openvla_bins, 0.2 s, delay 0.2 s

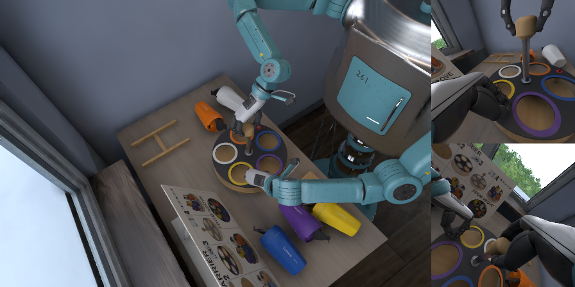R 107 -47 973, 12 55 83, -90 41 -14, 33, tips 15 22 124, 21 71 125, 4 71 125. L 153 110 1027, 23 5 97, 96 17 -24, 0, tips 14 -38 123, 21 -48 125, 5 -47 123. Base. Camera 1015, -12 -54 -83

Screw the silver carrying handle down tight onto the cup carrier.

128 129 128 132 151 164 48 128 128 128 128 128 128 128 128 128 128 128 128 128 128 128 0 128 128 128 128 128 128 128 128 128 128 128 128
